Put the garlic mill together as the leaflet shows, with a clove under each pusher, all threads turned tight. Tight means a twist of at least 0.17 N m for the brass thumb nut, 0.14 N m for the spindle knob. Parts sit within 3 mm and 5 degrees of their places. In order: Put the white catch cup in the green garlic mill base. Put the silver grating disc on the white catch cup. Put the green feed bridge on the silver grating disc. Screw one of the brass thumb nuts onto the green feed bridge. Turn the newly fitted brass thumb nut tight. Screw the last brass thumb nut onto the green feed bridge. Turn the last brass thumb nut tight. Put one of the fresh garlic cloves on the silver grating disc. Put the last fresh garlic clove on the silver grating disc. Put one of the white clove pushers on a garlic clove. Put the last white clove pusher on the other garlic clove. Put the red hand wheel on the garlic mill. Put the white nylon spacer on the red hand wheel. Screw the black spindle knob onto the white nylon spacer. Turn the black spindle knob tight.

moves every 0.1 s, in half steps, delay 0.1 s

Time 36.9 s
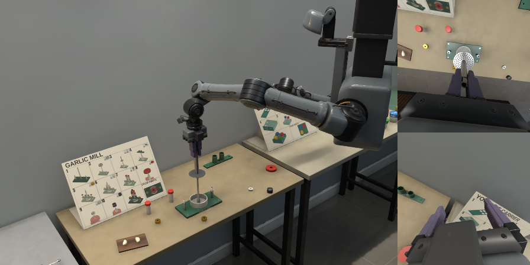C526 R575699759451558565536446576094e676707754 L491712634501600501583499555016e547626586

L499500499
L501502499
L501502499
hold
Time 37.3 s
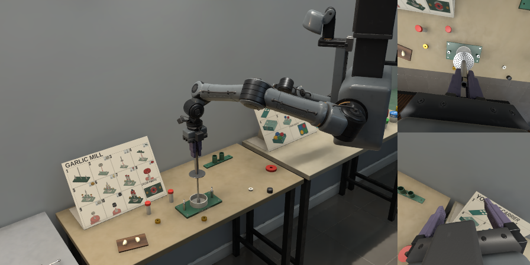C526 R575699759451558565536446576094e676707754 L491712634500600501583500555016e547626586

hold
L500522500
L500546500
L501566499
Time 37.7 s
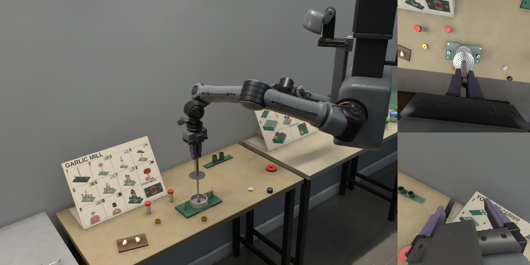C526 R575699758451558565536446576094e676707754 L491716634500600500583500555016e547627586

L499574499
L499580499e487558504
L499578499e490554504
L499568499e494542505
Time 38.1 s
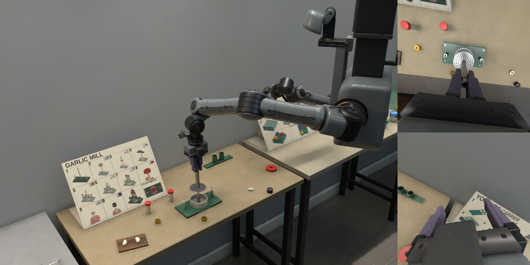C526 R575699758451558565536446576094e676707754 L491733634500600500583500555016e545637587

L499554499e496538504
L499536499e497532503
L499522499e499524501
L497512500e500512506
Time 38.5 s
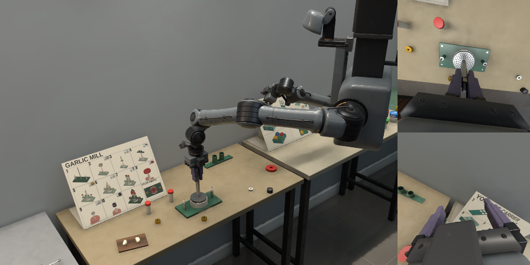C526 R575700758451558565536446576094e676707754 L491743634500600500583500555016e543646587

hold
hold
hold
L499500499500500500534
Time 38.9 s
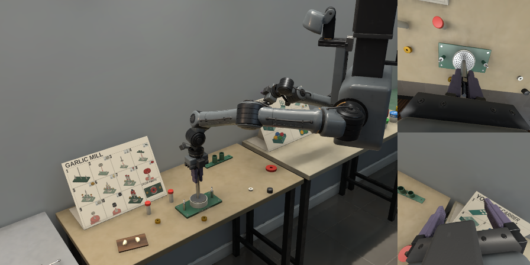C526 R575700758451558565536446576094e676706754 L491745634500600500583500555016e543647587

hold
hold
hold
hold
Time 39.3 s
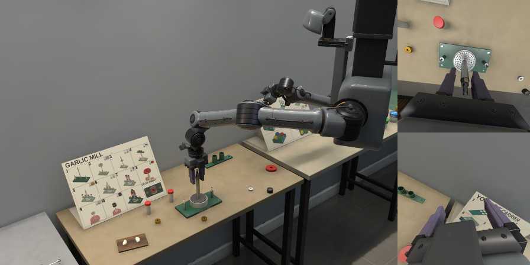C526 R575700758451558565536446576094e676707754 L491745633500600500583500555045e543647587

hold
L500496500
L499478501
L500456503
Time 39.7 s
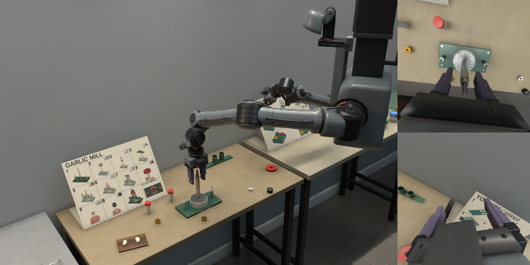C526 R575699758451558565536446576094e676707754 L491744633500600500583500555050e543647587

L500428500
L500408500500498500500
L504410504500492500500
L509424510499486499500
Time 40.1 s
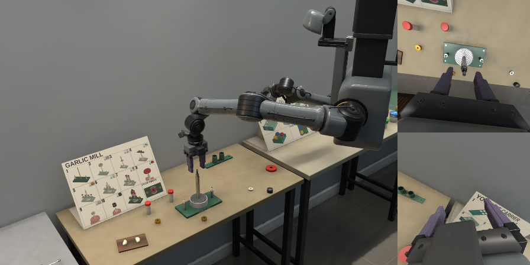C526 R575699758451558565536446576094e676707754 L491725634499600501582500557050e544636585

L513452515499478499500
L515478519500472500500
L519504524500464500500e502496511
L522522531500454500500e500506518
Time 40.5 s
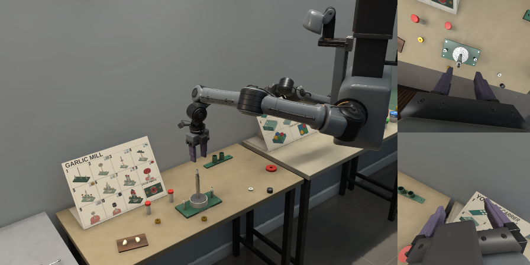C526 R575699758451558565536446576094e676707754 L494718637499600500571500571050e545633586

L533544543500440500500e496528520
L541562552500424500500e496540528
L544570555500416500500e498542534
L544572558500416500500e501546537
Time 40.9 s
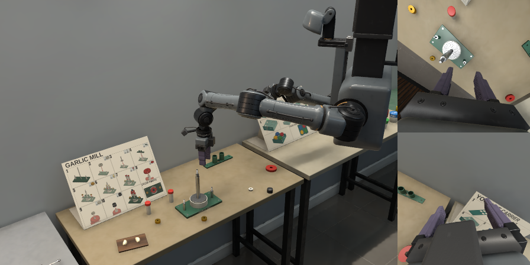C526 R575699758451558565536446576094e676707754 L503731649500600500520500598050e545640592

L544572558500414500500
L544572558500414500500
L544570558501414501500
L542570556501416501500e514546546
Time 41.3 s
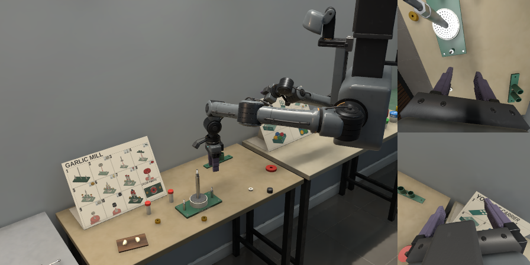C526 R575699758451558565536446576094e676707754 L511745660500600499463501593050e546650599

L540566553500420500500
L536558549500428500500
L528544537500446500500
L519528524500464500500
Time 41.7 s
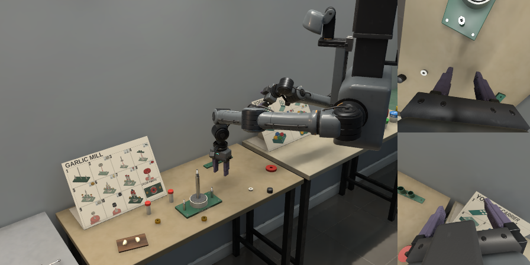C526 R575699759451558565536446576094e676707754 L520759672500600499418501558050e550661610

L508514512501482501500
hold
L499500499500500500500
hold
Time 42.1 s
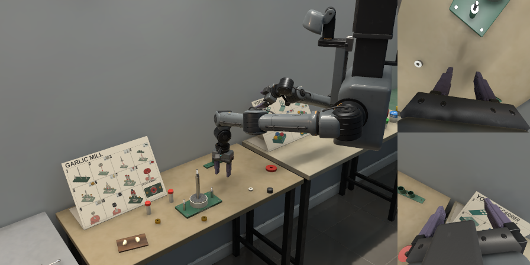C526 R575700758451558565536446576094e676707754 L521761674500600500412500548050e552665613

hold
B501501499
B506505491
B514512477
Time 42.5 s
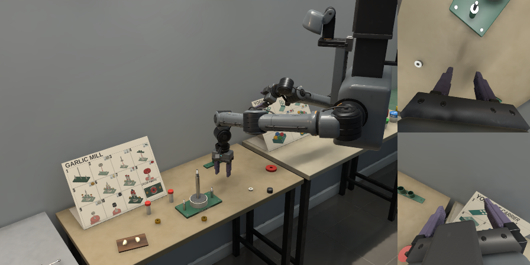C526 R575700759451558565537446576094e676707754 L521762674500600500412500548050e552665613

B524519462
B533526449
B540530439
B544532433
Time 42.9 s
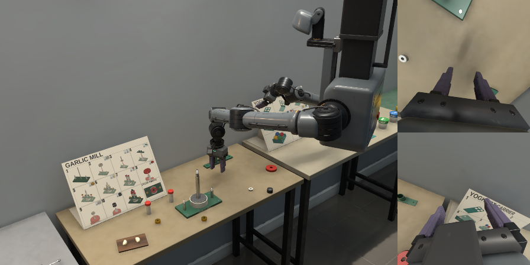C526 R578700765460558571546446570094e678707749 L514762688500600500419500559050e539665622

B544533432
B542532435
B537528443
B530523453
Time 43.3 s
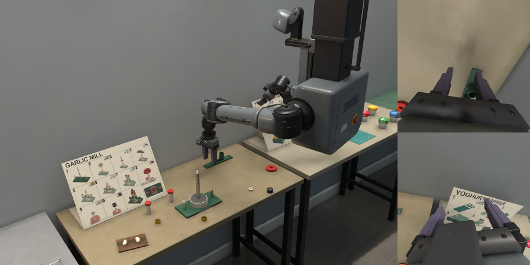C526 R584700774475558577559446560094e678707738 L505761712500600499433500574050e517665643

B521516466
B511508482
hold
hold
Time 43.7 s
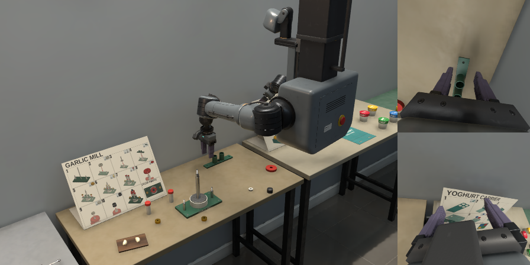C526 R587699778482558579565446554094e678707733 L503761723500600500440500580050e507665655

hold
hold
hold
L503520500
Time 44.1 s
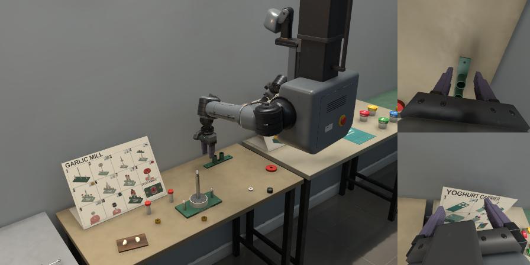C526 R588699778482558579564446554094e678707733 L504761723500600500439500580050e507665655

L504544499
L504558499
L503560500
L503550500
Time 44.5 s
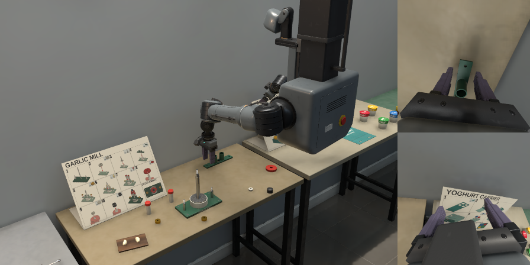C526 R588699778482558579564446554094e678707733 L504771723500600499439500580050e510670656

L500534500
L499516501
hold
L500500500
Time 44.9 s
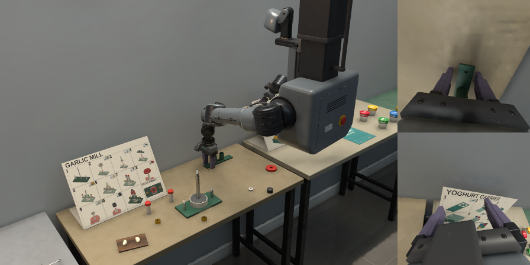C526 R588699778482558579564446554094e678707733 L505778723500600500439500580050e514675658

hold
L500500500500500500460
L500500500500500500460
L500500500500500500460
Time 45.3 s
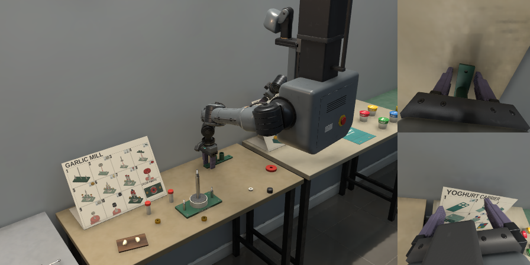C526 R588699778482558579564446554094e678707733 L505778723500600500439500580050e514675658

hold
L500500500500500500464
hold
L500496500
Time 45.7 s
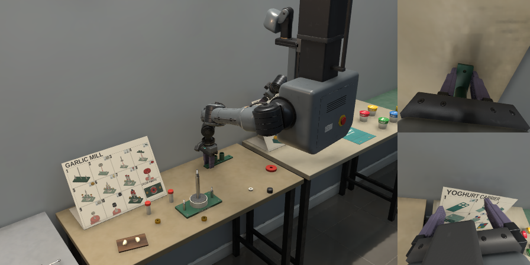C526 R588699778482558579564446554094e678707733 L505778723500600500439500580034e514675658

L499480499
L497464494
L496454477501502499500
L495448456501506499500
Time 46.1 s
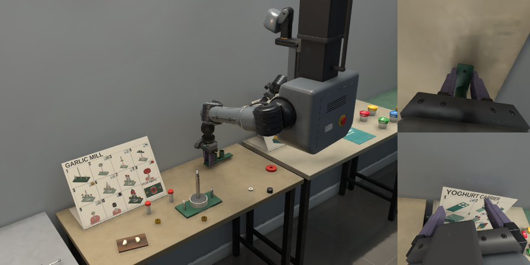C526 R588699778482558579564446554094e678707733 L505772722499600500440500580034e511673656

L492436434500508500500
L493426420499510499500e422444425
L492422416500510497500e429428421
L492422413499510499500e443418425
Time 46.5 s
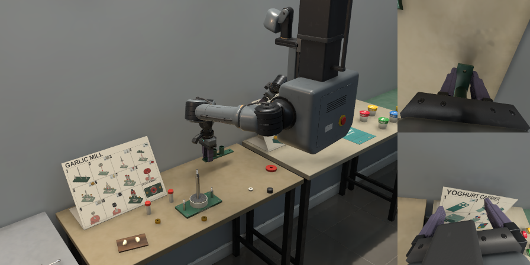C526 R588699778482558579564446554094e678707733 L503758707499600501445499584034e494663642

L492422410499510499500e455420422
L492420410499510499500e463424420
L492420410499510499500e472426418
L494422412499510499500e478434412
